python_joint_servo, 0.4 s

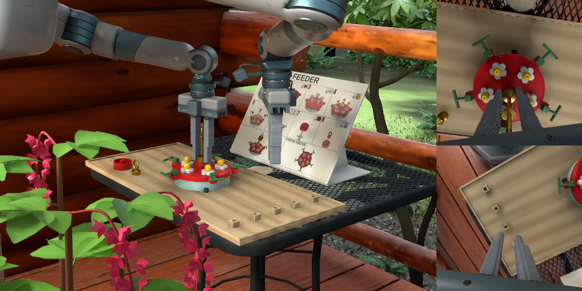R joints 53 75 -78 115 -110 72 -80, 449 -461 879, 1 0 -100, 85 52 1, 22. L joints 62 -13 -90 58 -117 81 68, 554 -201 814, 0 0 -100, -10 -99 0, 26. Torso joints 819. Camera -816 -1031 1292, 84 48 -27, 50 -87 0
right.servo_j([0.921, 1.311, -1.366, 2.003, -1.918, 1.253, -1.389])
right.gripper.move(0.022)
left.servo_j([1.079, -0.231, -1.577, 1.021, -2.041, 1.418, 1.189])
left.gripper.move(0.026)
torso.move(0.819)

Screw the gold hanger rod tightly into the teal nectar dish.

right.servo_j([0.922, 1.312, -1.366, 2.004, -1.918, 1.254, -1.388])
left.servo_j([1.140, -0.231, -1.684, 1.029, -1.936, 1.352, 0.236])
left.gripper.move(0.014)
